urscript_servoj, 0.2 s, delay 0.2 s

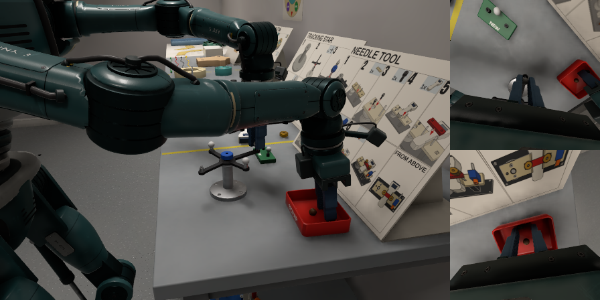R joints 74 14 -82 47 -109 76 -146, 633 -141 20, 14 0 -99, 0 -100 0, 26. L joints 89 9 -98 68 -87 82 -91, 529 11 95, 0 -1 -100, 50 -86 1, 12. Torso joints 434. Base. Camera 424 -627 361, 5 91 -40, 100 -7 -4
servoj([1.2957, 0.2480, -1.4277, 0.8282, -1.8981, 1.3320, -2.5549]) # right
rq_move(195) # right
servoj([1.5599, 0.1557, -1.7097, 1.1851, -1.5187, 1.4295, -1.5898]) # left
rq_move(226) # left
set_torso([0.434])
set_base([0.000, 0.000, 0.0000])

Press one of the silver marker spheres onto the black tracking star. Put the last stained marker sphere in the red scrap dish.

servoj([1.2954, 0.2452, -1.4275, 0.8219, -1.8974, 1.3309, -2.5584]) # right
servoj([1.5518, 0.1528, -1.7128, 1.1779, -1.5229, 1.4229, -1.5935]) # left
rq_move(194) # left
